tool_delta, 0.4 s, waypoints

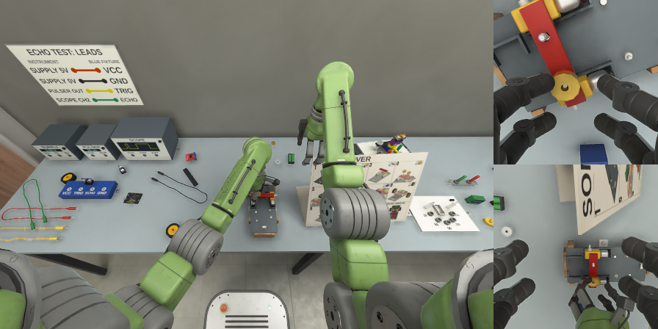R 208 493 442, 0 100 0, 1 0 -100, 74, tips 18 -45 146, 18 45 147, -18 45 147, -18 -45 147. L 31 693 397, 0 100 0, -40 0 -92, 33, tips 19 24 147, 18 -25 147, -18 -24 146, -18 24 146. Base. Head 0 52. Camera 1582, 0 79 62, 100 0 0

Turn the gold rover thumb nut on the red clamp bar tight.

R500500500500499500501t500500500i500500500m500500500r500500500 L497502505501500417500t500500500i500500500m500500500r500500500 B500500500
